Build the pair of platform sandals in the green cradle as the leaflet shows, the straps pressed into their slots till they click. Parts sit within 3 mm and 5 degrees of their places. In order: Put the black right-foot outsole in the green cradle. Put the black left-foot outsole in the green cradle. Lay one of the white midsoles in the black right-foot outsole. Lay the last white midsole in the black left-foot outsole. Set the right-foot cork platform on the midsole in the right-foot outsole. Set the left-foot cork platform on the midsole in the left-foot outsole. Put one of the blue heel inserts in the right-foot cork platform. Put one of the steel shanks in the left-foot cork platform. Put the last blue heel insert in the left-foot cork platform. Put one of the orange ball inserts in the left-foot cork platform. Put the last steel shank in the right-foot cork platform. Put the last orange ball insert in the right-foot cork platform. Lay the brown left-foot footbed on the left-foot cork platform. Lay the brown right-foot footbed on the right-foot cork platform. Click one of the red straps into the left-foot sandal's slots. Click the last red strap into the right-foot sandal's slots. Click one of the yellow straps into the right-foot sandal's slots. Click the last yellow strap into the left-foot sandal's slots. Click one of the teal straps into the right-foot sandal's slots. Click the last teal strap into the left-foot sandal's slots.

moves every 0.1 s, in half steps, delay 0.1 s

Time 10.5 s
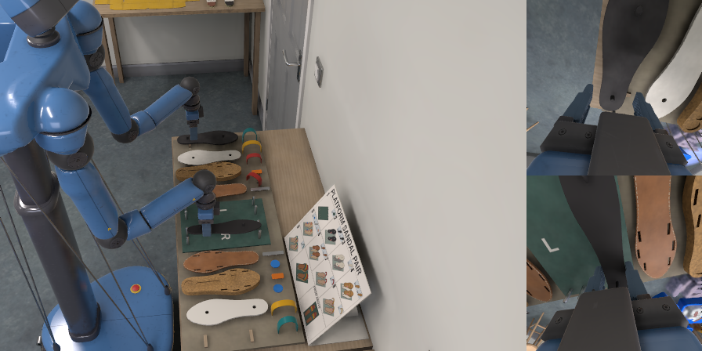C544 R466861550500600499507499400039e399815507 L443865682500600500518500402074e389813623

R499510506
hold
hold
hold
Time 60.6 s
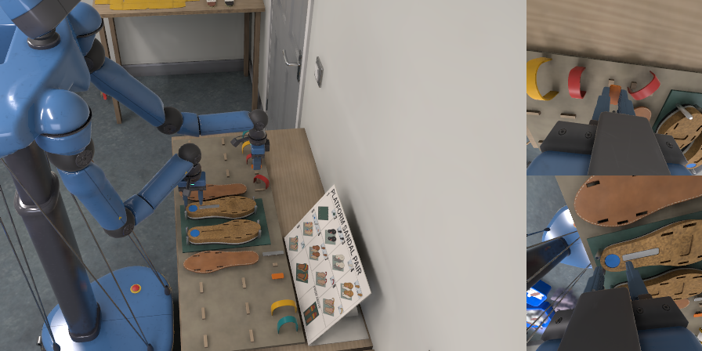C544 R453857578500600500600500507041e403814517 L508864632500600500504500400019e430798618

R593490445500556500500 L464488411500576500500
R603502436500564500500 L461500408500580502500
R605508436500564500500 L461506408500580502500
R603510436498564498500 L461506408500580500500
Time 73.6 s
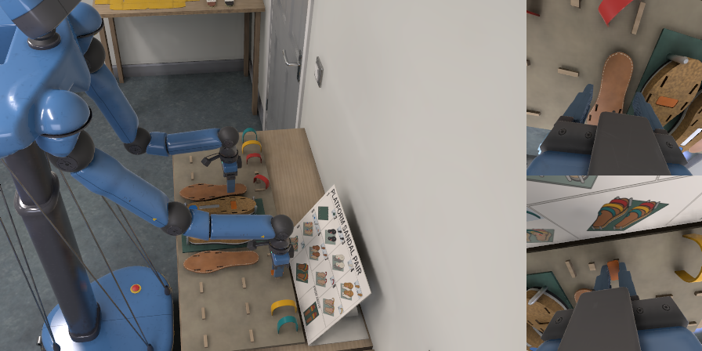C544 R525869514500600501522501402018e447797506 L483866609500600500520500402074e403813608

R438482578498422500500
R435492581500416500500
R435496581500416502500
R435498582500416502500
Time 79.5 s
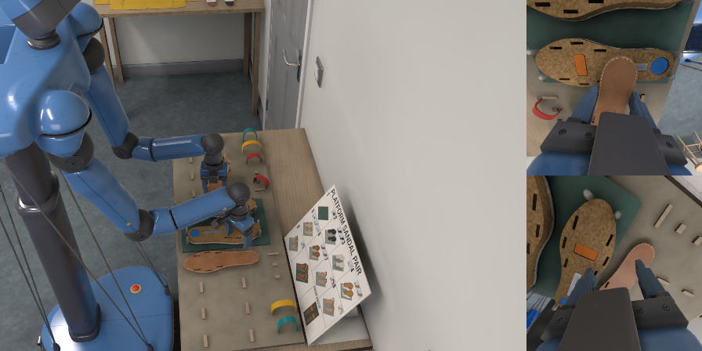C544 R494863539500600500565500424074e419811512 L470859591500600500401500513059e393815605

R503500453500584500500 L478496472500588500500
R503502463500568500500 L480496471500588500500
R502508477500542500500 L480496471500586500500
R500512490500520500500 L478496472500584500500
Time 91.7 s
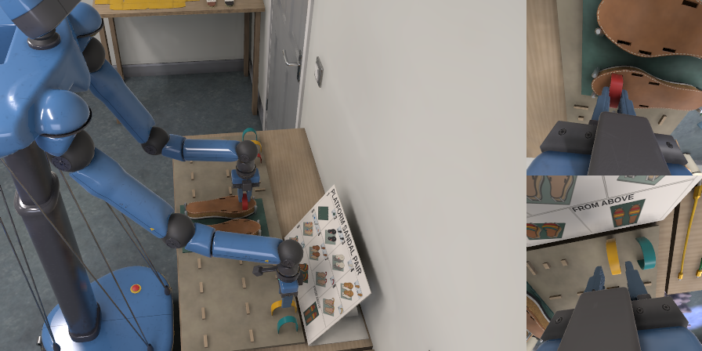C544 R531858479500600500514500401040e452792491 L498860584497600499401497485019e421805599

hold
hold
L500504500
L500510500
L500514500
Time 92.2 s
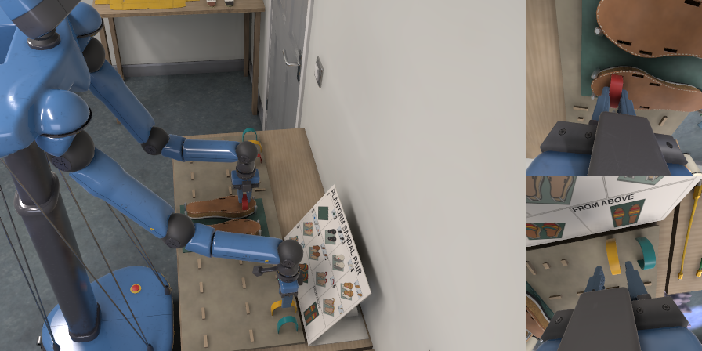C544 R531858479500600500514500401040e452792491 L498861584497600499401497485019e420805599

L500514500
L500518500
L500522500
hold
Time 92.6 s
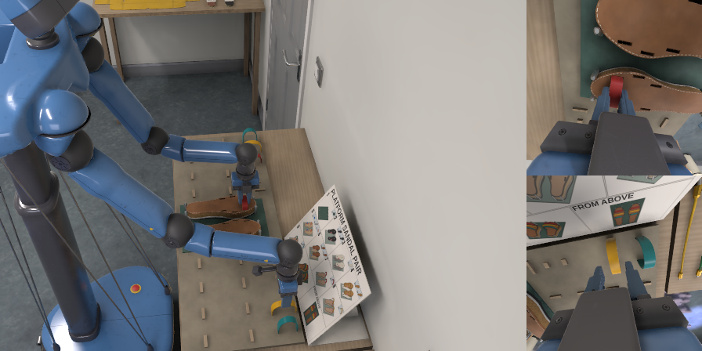C544 R530858479501600500514500401040e452792491 L498863584498600500401498485019e421804599

hold
hold
L500512500
L500504500500498500511
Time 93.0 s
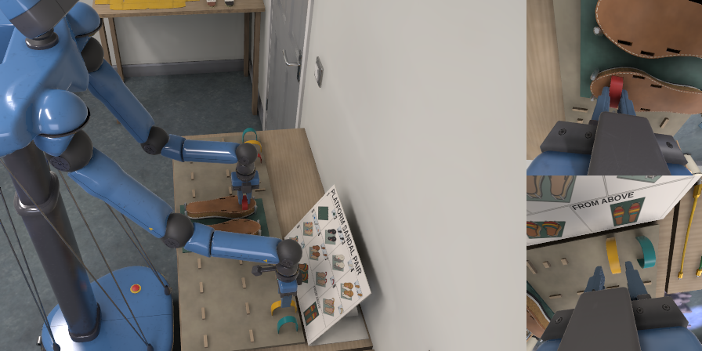C544 R530858479501600500514500401040e452792491 L498863584498600500401498485019e421804599

L500502500
L500500500
hold
L500498498500500502510
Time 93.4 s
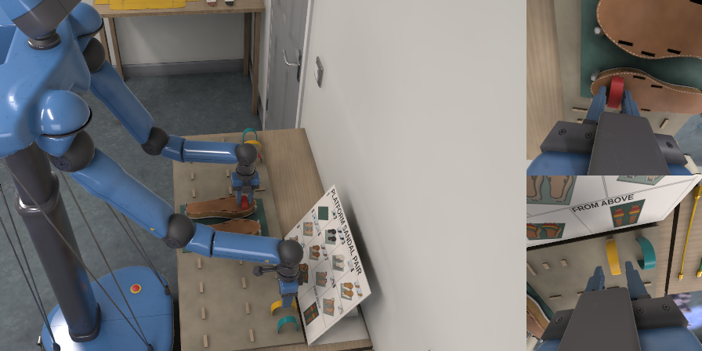C544 R531858479500600500514500401040e452792491 L498863584498600500401498485030e420805599

L498492498
L498480500
L500460502
L502446508500496500500
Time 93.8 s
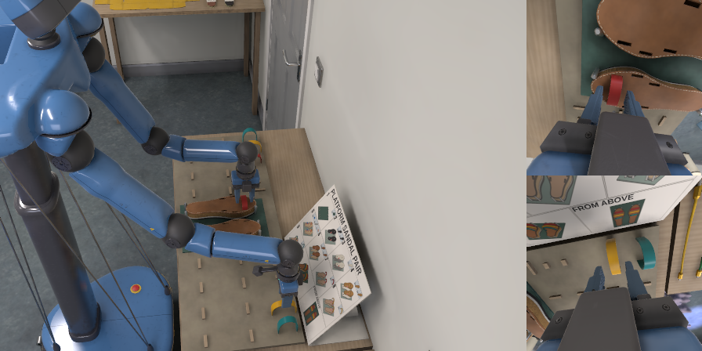C544 R531858479500600500514500401040e452792491 L497860584497600500401497485041e421805599

L504452528500482500500
L507468554500464500500
L511486584500446500500
L513502605502430500500
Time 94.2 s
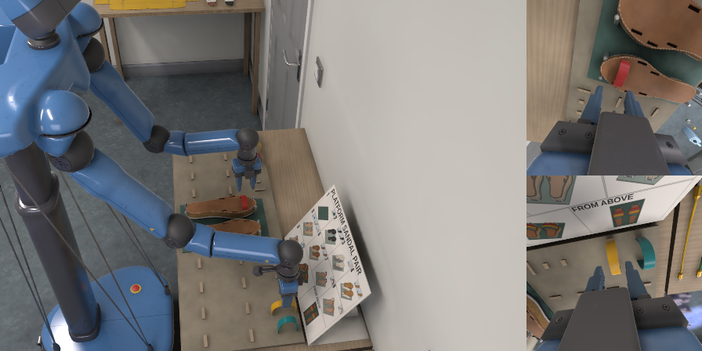C544 R531858479500600500514500401040e452792491 L499850593498600499406498466041e422804601

L513514616502424500500
L515520617502422500500
L515520615502422500500
L515518615504422497500
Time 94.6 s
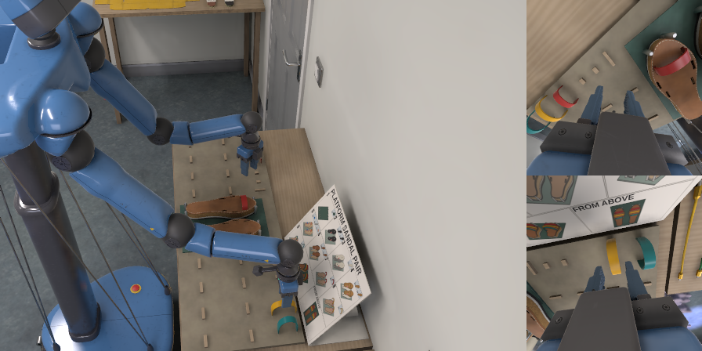C544 R531858479500600500514500401040e452792491 L502854618498600499440498420041e423803611

L515518615504424497500
L514520611502426498500
L513516597500436498500
L509514576500450500500
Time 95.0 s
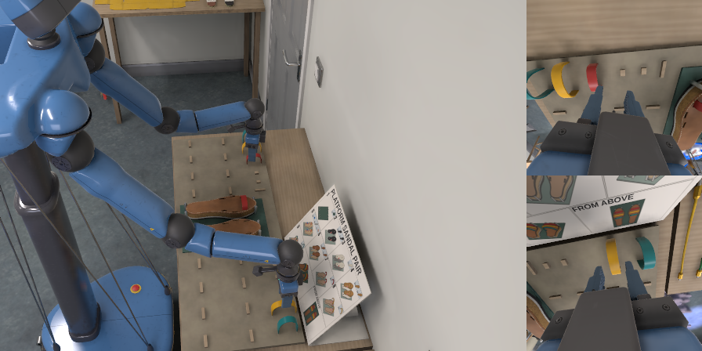C544 R531858479500600500514500401040e452792491 L505858643500600499493499400041e428799621

L505512546502470500500
L502512518502486500500
L501508504
hold
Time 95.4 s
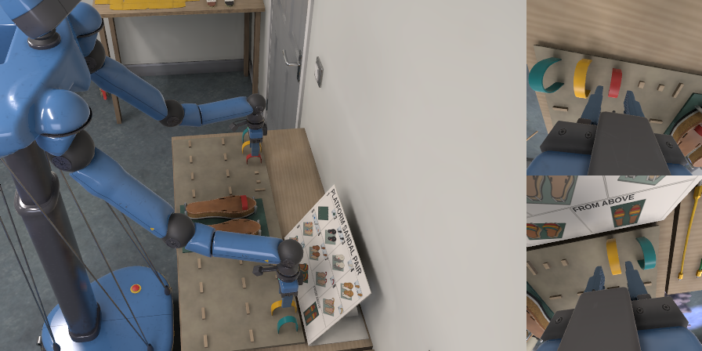C544 R531858479500600500514500401040e452792491 L507861651499600499514500401041e431796626

hold
hold
hold
L500508500500498500500
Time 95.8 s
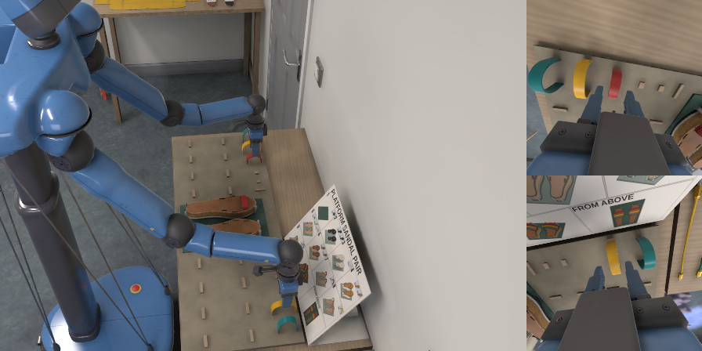C544 R531858479500600500514500401040e452792491 L507861651500600500513500401041e431795626

L500516498
L500526498
L500534500
L500528500
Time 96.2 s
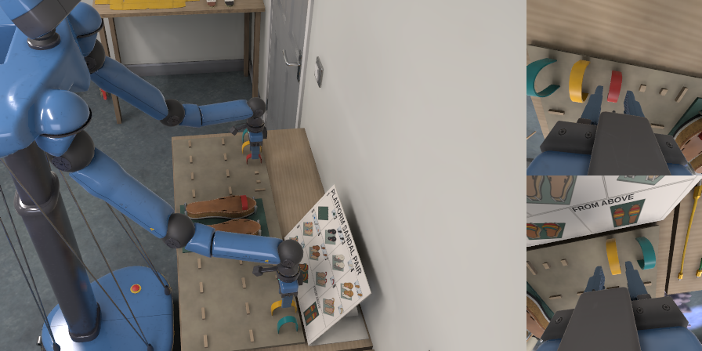C544 R531858479500600500514500401040e452792491 L507866651499600500514500401041e432795626

L500516500
L500506500
hold
hold
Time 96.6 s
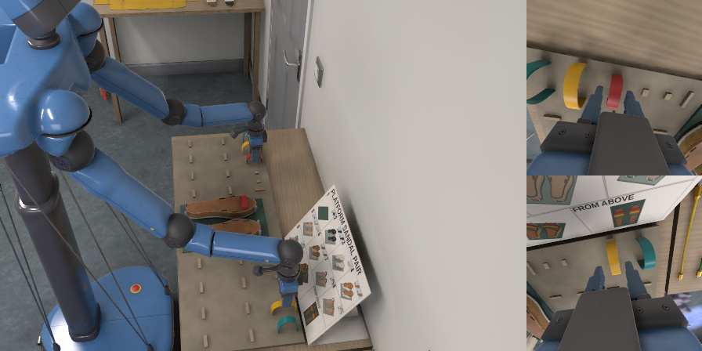C544 R531858479500600500514500401040e452792491 L507869651500600500514500401041e433794627

L500500500500500500460
hold
hold
hold
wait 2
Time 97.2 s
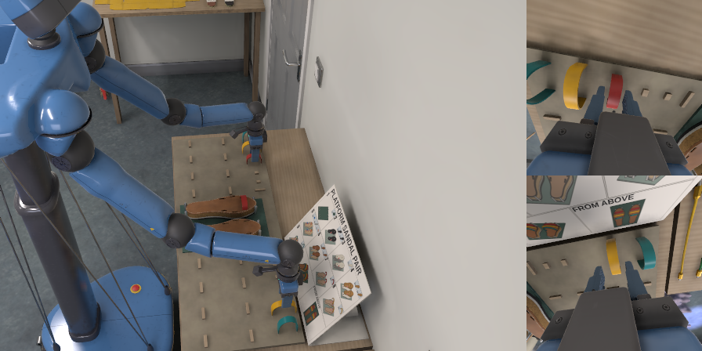C544 R531858479500600500514500401040e452792491 L507869651500600500514500401028e433794627

hold
hold
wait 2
L500482500
L500464498
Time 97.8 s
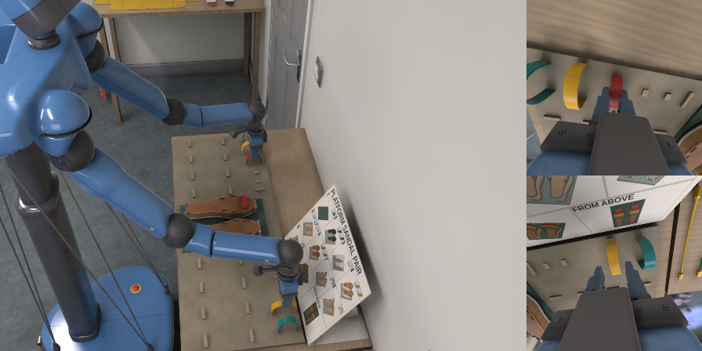C544 R531858479500600500514500401040e452792491 L507869651499600500514500401019e433794627

L500446482500510500500
L504438460500524500500
L508446429500544500500
L513460403500560500500
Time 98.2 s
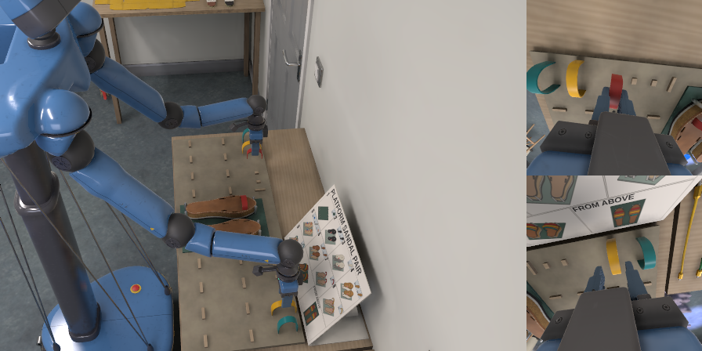C544 R531858479500600500514500401040e452792491 L508857645500600500501500400019e431796624

L514474389500568500500
L514484385500572500500
L512492385500572500500
L510494388500570500500
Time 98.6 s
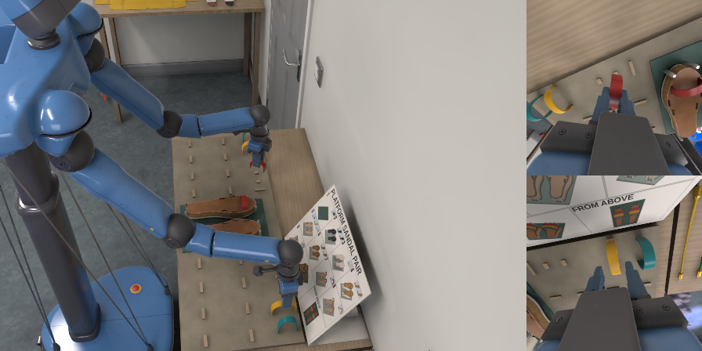C544 R531858479500600500514500401040e452792491 L511852621500600500451501413019e431798614

L510494388498570500500
L508492386498570500500
L506492387500568500500
L503494385500564500500
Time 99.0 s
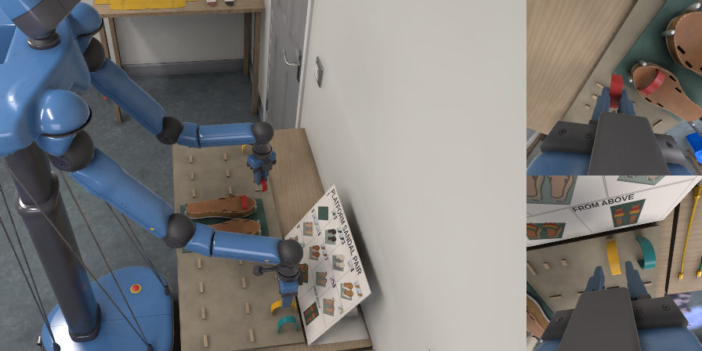C544 R531858479500600500514500401040e452792491 L513851596500600500413500450019e433797604

L497494386500552500500
L492494387500538500500
L480496390498522498500
L465502397498510500500
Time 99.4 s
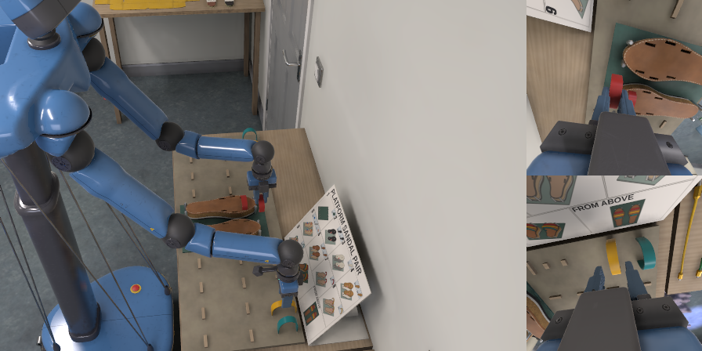C544 R531858479500600500514500401040e452792491 L512850571500600501401500484019e434794593

L452518424
L448530453
L463532479
L485526495
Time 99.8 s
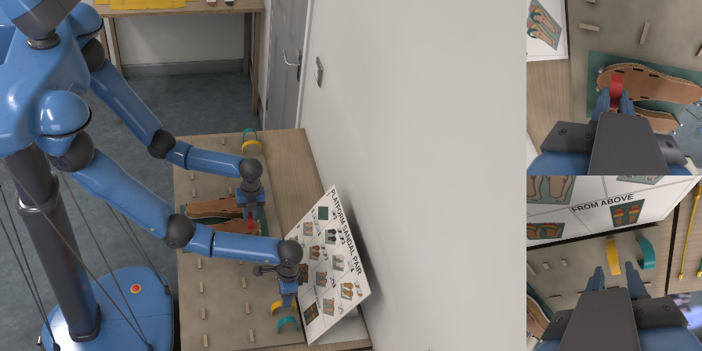C544 R531858479500600500514500401040e452792491 L502854556500600500401500486019e429797586

L498514500
hold
L500500500
hold
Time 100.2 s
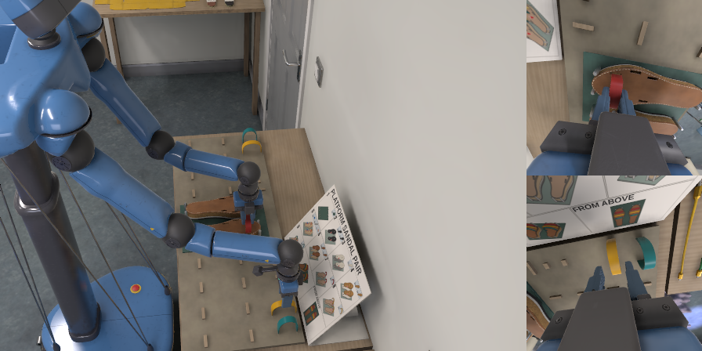C544 R531858479500600500514500401040e452792491 L501857556500600500401500486019e427798586

hold
hold
hold
R500508502 L502504502
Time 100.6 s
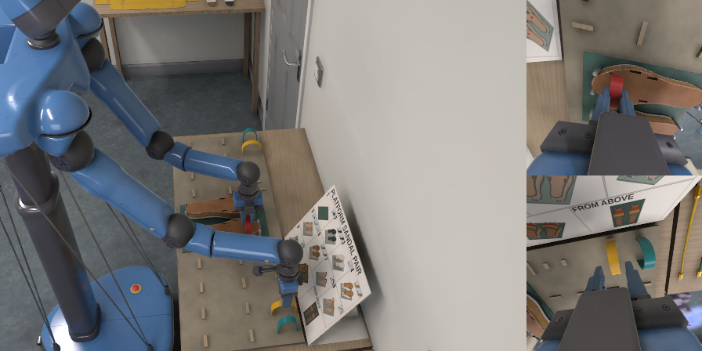C544 R531858479500600500514500401040e452792491 L501857556500600500401500486019e427798586

R502518500 L505508503500498498500
R502528500 L504510501
R500532500 L500512502
R500526500 L500512500
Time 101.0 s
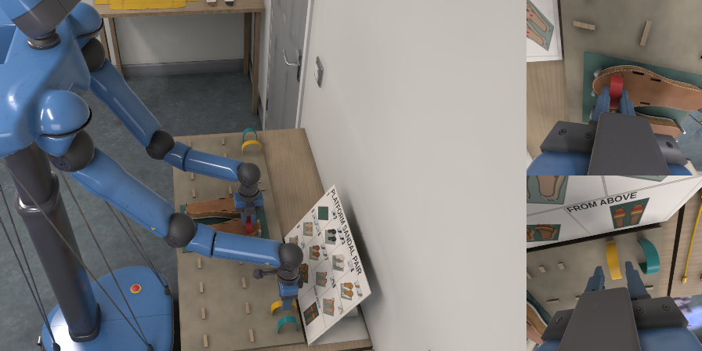C544 R531863479500600500514500401040e453791491 L502859556501600500401501485019e427798587

R500516500 L498512500
hold
hold
hold
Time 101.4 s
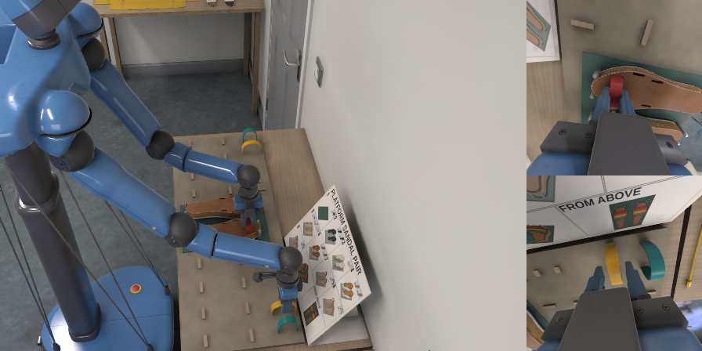C544 R531866479500600500514500401040e453790491 L502861556501600500401501485019e427798587

hold
R500500500500500500460 L500504500
L500510500
L500514500
L500514500
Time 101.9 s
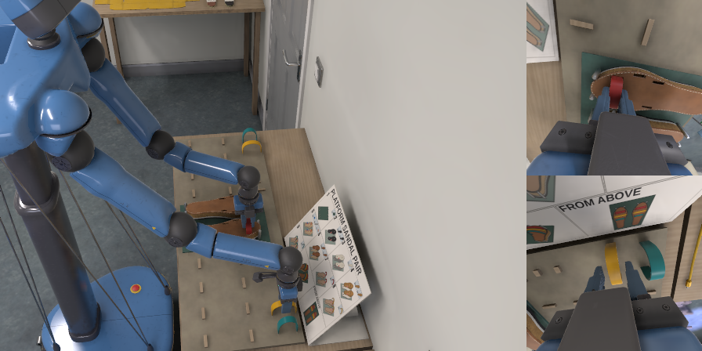C544 R531866479500600500514500401040e453790491 L502862556501600500401501485019e427798587

L500518500
L500522500
L500522502
L500520502
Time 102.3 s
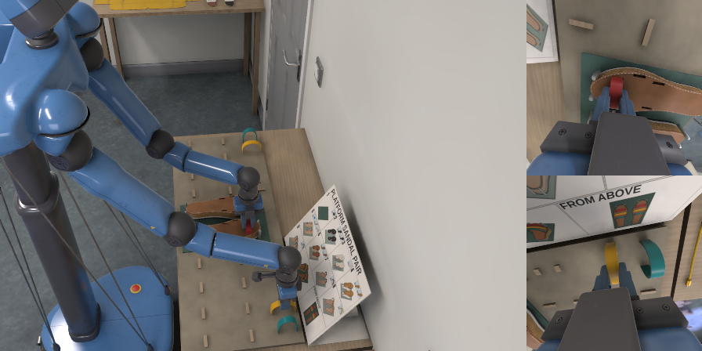C544 R530866479501600500514500401019e453790491 L502863556501600500401501485020e428797586

hold
L498520502500500500500
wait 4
R506504501
hold
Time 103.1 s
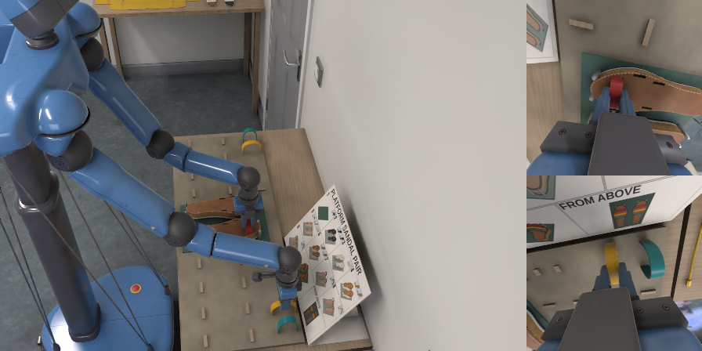C544 R530866479501600500514500401019e454790491 L502863556501600500401501485019e428797586

hold
hold
R504488499 L500512502
R502470502500498502500 L498504502500500500511
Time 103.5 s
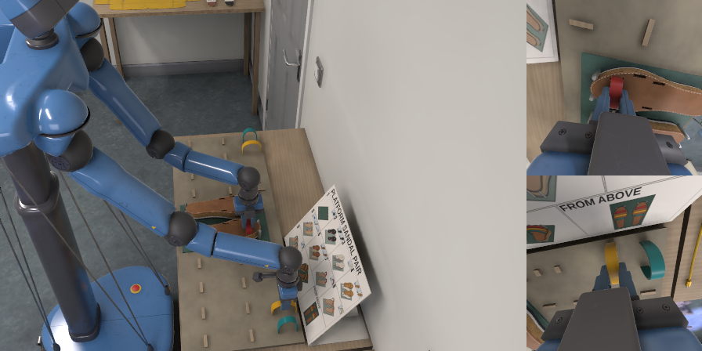C544 R531866479500600500514500401019e454790491 L502863556501600500401501485019e428797586

R490450512500488502500 L498502502
R475436528500472500500
R451442551498450500500 L498500500
R433456573498432500500 L498496500500500500510
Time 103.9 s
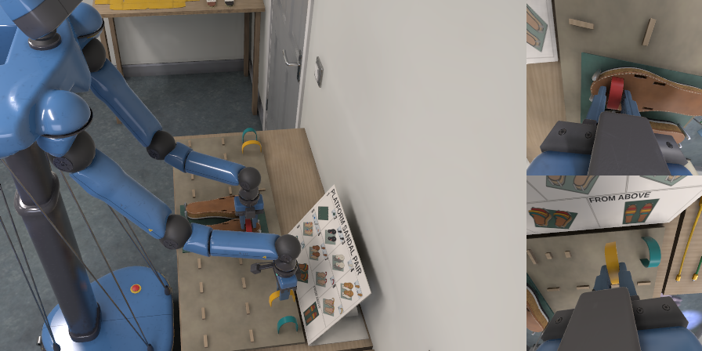C544 R528854483501600500529500404019e449795493 L502863556500600500401500485030e427798586

R425474584500422502500 L498488500
R428486588500418502500 L500478502
R435492593500418502500 L501462514500494500500
R440494598500416502500 L501448535500486500500
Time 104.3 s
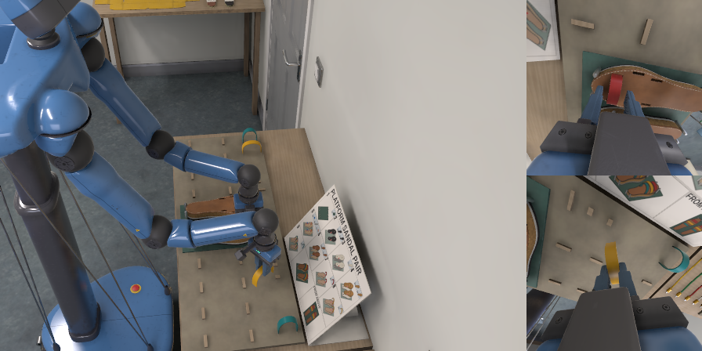C544 R512849502501600499577499436019e435805500 L501859557500600500401500485040e427798586

R445494601500416502500 L502454571500472500500
R450494604500420502500 L503468604500458500500
R456494607500432502500 L502486622500452500500
R463494609500444500500 L503500626500450500500
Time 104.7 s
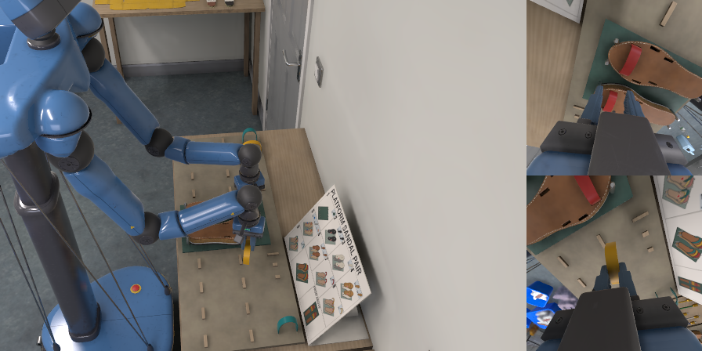C544 R500847524500600499600500492019e426809507 L502850574501600500408501461040e425801593

R469496610502464500500 L503508628500448502500
R475502607502484502500 L503510626500448502500
R482518593 L503508626500448500500
R488532572 L503508626500450500500
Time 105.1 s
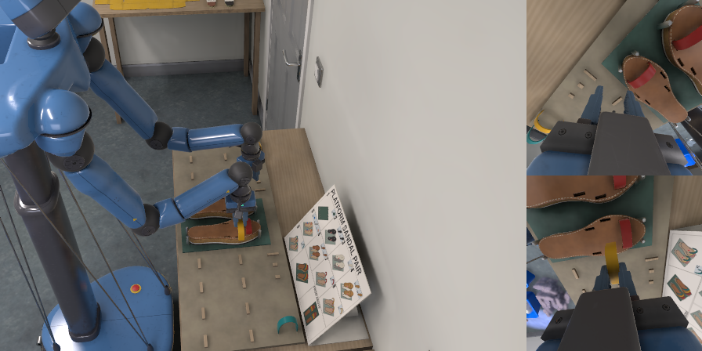C544 R494847547500600499599500515019e424809515 L503852602500600500430500429040e424803604

R494532540 L503508626502450500500
R497524515 L503508626502448500500
R498514502 L503508626502448500500
L501508626500450500500
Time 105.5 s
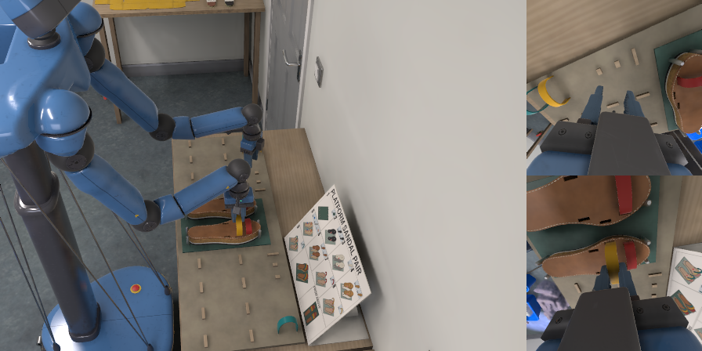C544 R493854555499600500599501514019e423809518 L503854630500600500463500407040e424802615

L503506626500450500500
L503508624502450500500
L503506607502456500500
L501506586500466500500
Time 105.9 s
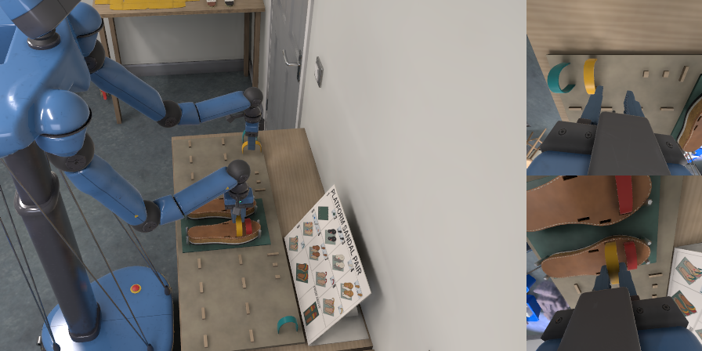C544 R493854555500600500599500514019e423809518 L504856657500600500500500400040e429797627

L500508553502478500500
L500512522502490500500
hold
L500500500
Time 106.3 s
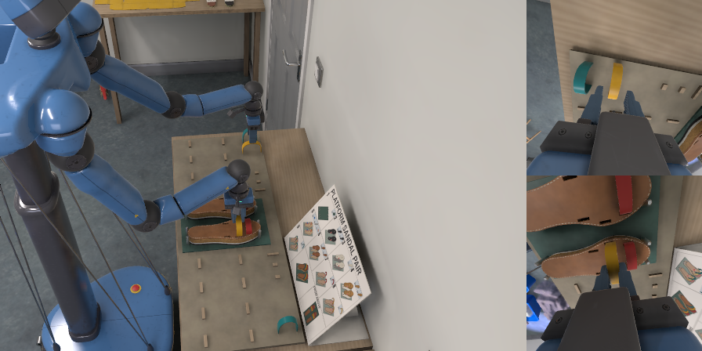C544 R493854555500600500599500514019e423809518 L504858667500600500514500401040e432792634

L500500500
hold
hold
hold
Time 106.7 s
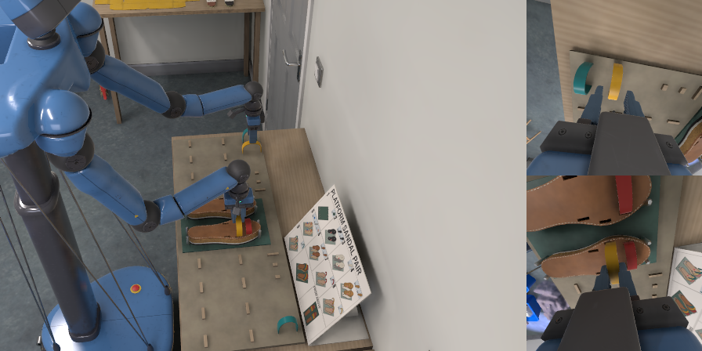C544 R493854555500600500599500514019e423809518 L504858668500600500514500401040e432792634

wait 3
R498498500
R496496499
hold
hold
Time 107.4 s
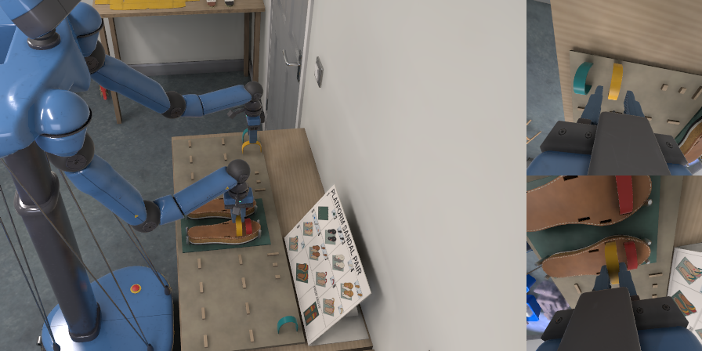C544 R493854555500600500599500514019e423809518 L504858667500600500514500401040e432792634

R498504500 L500506498
R496508501 L500516498500498500500
R496512501 L500528498
R498514500 L502534500
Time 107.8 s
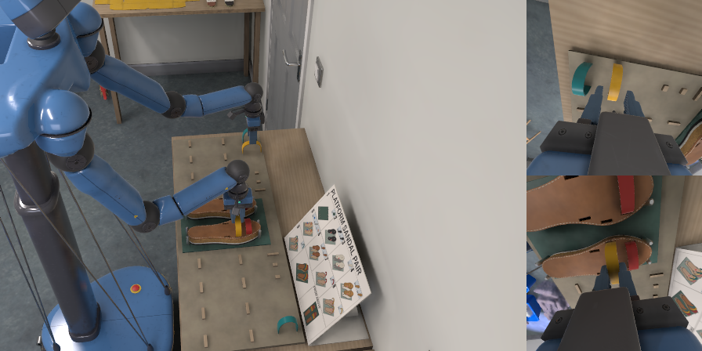C544 R492854555500600500599500514019e423809518 L504860667500600500514500401040e432792634

R498514500 L500528500
R498512498 L500516500
hold
hold
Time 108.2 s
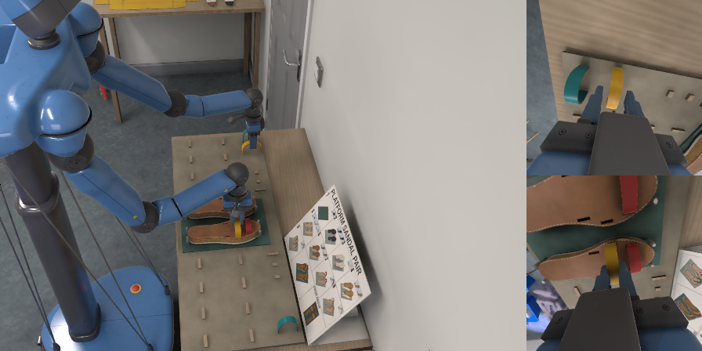C544 R492857555500600500599500514019e422809518 L504866667500600500515500401040e433791634

R500498500
hold
R500500500 L500500500500500500460
R500506500
R500510500
